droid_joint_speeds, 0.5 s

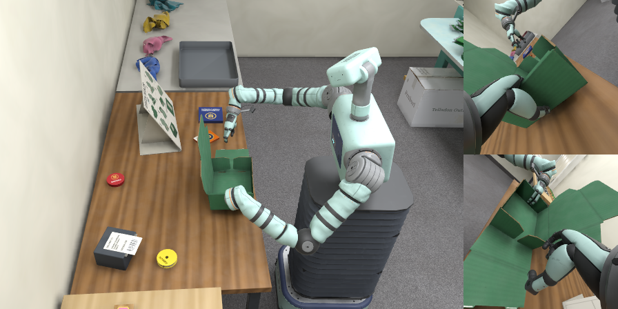R joints 40 54 -18 99 113 -85 -12, 515 -219 115, 4 13 -99, 38 91 14, 33, tips 13 8 93, 13 70 94, 5 37 62. L joints 38 26 -9 96 102 -109 -12, 502 129 63, 3 -12 -99, -17 98 -12, 10, tips 11 -30 104, 19 -51 106, 4 -55 104. Torso joints 226. Base. Camera 562 1271 1292, -3 -76 -65, -100 0 4

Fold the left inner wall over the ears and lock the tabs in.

[-0.29, -0.13, 0.10, -0.27, -0.12, 0.13, -0.48, 0.70, 0.001, 0.009, 0.002, 0.002, -0.008, 0.002, 0.000, 0.000, -0.007, 0.32, -0.11, -0.35, 0.12, -0.33, -0.02, 0.76, 0.29, 0.002, 0.053, 0.001, -0.003, -0.048, -0.003, 0.000, -0.044, 0.002, 0.001, 0.000, 0.000, 0.000]
